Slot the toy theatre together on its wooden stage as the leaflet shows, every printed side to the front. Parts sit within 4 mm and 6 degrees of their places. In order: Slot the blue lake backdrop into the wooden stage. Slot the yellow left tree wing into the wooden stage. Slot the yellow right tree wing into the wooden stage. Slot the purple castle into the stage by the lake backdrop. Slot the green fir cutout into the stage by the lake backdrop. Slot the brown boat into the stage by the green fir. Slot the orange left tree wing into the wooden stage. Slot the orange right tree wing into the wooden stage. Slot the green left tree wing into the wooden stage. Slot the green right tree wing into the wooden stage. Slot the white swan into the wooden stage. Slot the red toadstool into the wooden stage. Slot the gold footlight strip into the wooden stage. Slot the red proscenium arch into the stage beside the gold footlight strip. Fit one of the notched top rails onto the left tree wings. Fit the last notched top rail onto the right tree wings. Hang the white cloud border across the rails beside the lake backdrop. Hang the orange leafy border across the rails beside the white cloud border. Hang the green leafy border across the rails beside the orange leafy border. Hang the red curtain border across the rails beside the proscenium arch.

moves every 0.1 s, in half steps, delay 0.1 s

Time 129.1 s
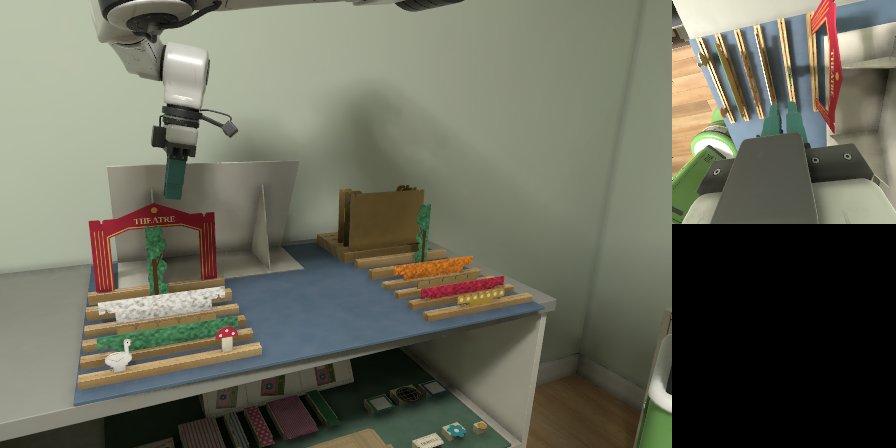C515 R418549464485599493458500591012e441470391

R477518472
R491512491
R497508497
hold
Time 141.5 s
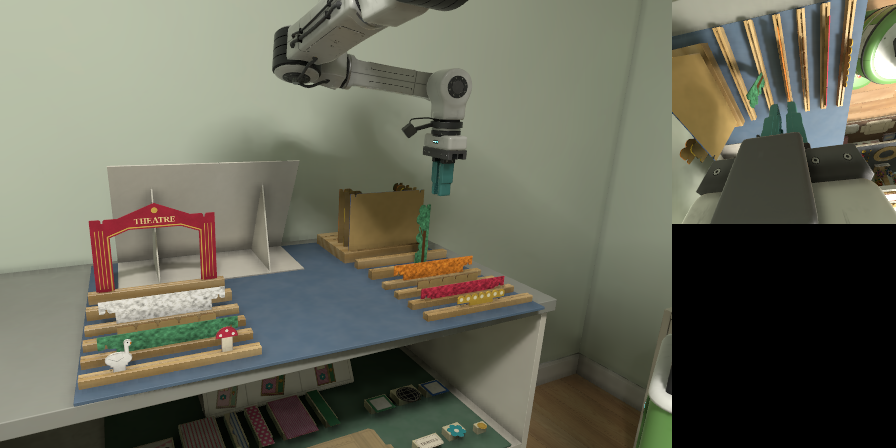C515 R556552515500600500542500409012e475481500

R485516533500502500500
R476526553
R472532562
R479538548
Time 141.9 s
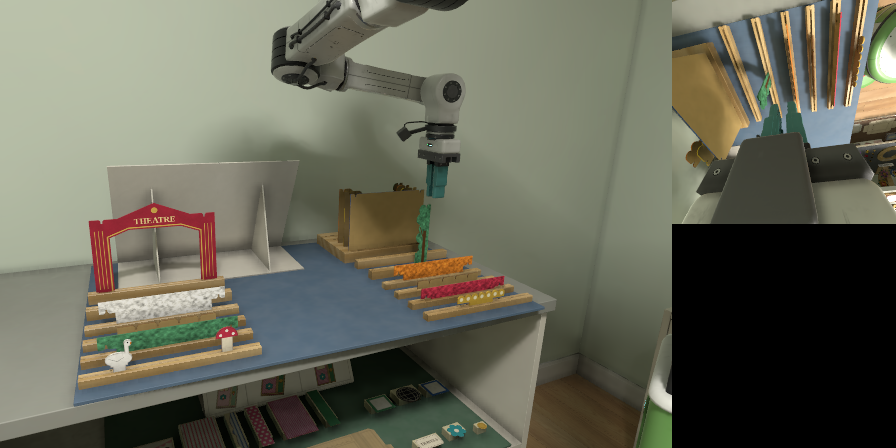C515 R553556521500600500541500409012e474482499

R489542526
R498542510e509516500
R499538502502502501500
R500522500
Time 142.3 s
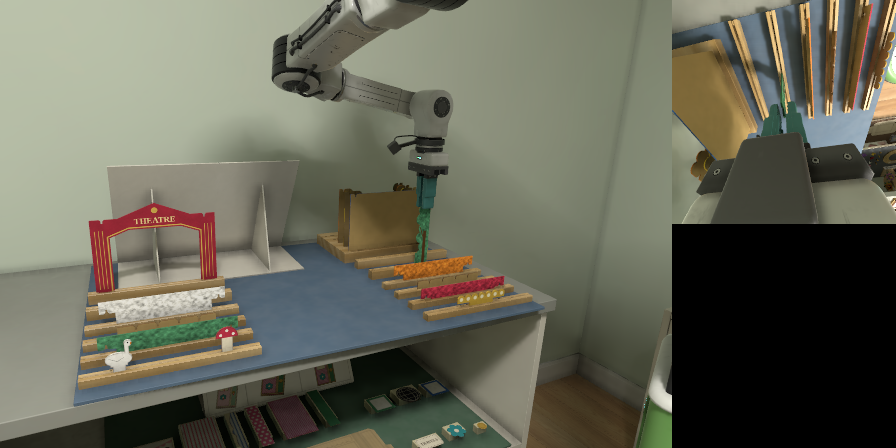C515 R550564528501600500541499409012e475485499

R500508500500500500500
R500500500
hold
hold
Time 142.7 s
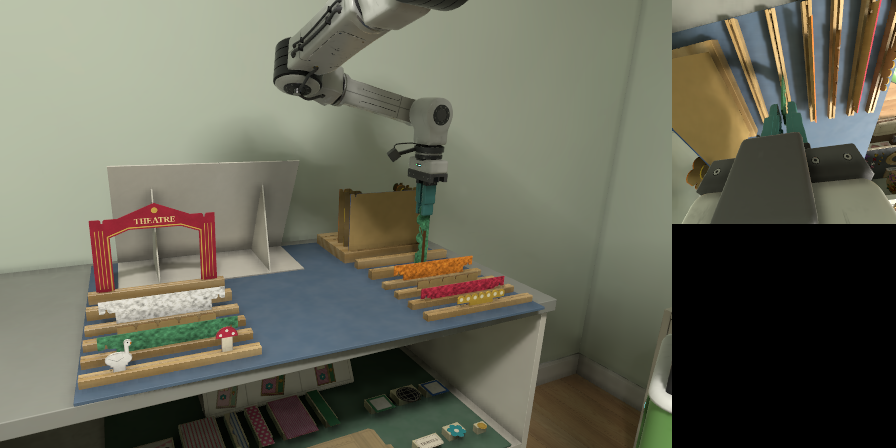C515 R550567528500600500540500409012e476487498

R500500500500500500488
hold
hold
hold
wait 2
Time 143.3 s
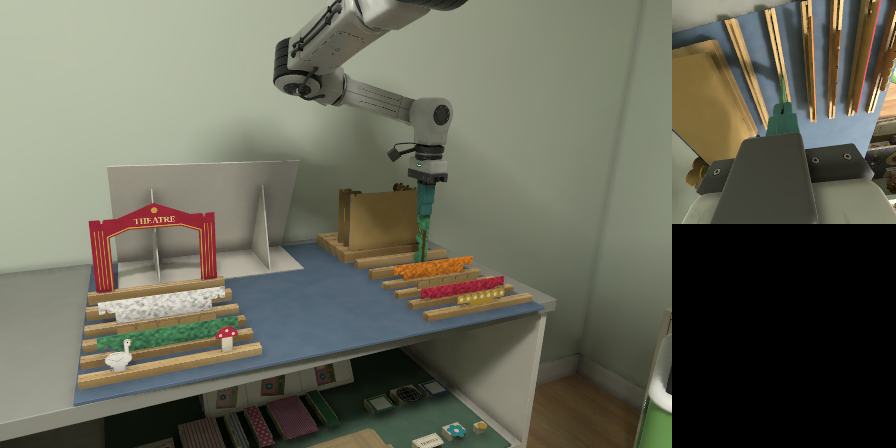C515 R550567528500600500540500409002e476487498

hold
hold
R500476500
R500448500
R500414500
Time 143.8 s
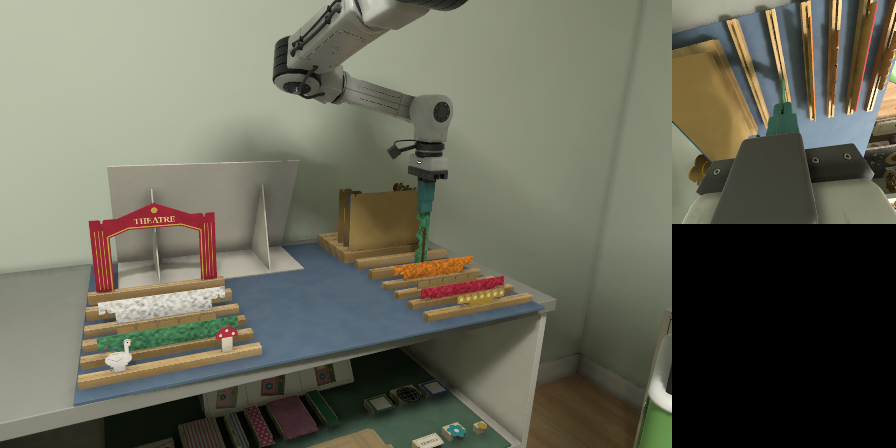C515 R550564528500600500540500409002e475486499

R499390502500498500500e486440511
R493382506500486500500e484430511
R486386511499472502500
R473400521498452499500
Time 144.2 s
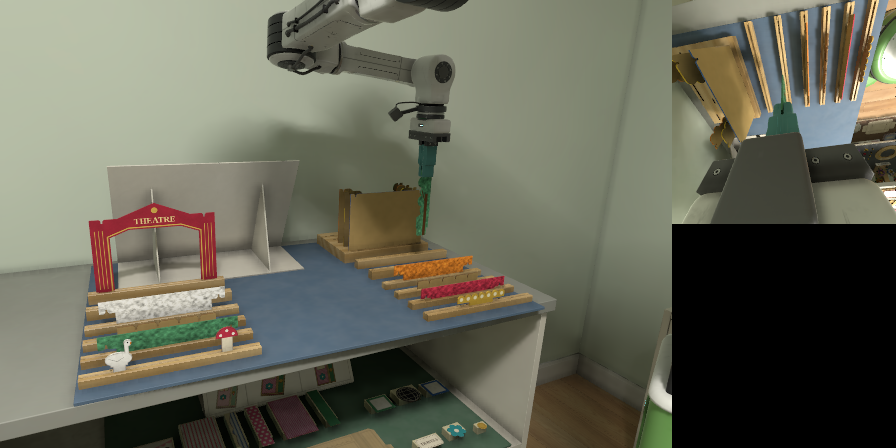C515 R549542529500600501547501412002e472474500

R462418531498434499500
R458438536500426500500e479470488
R460452537500424500500e484472491
R459460534500424500500
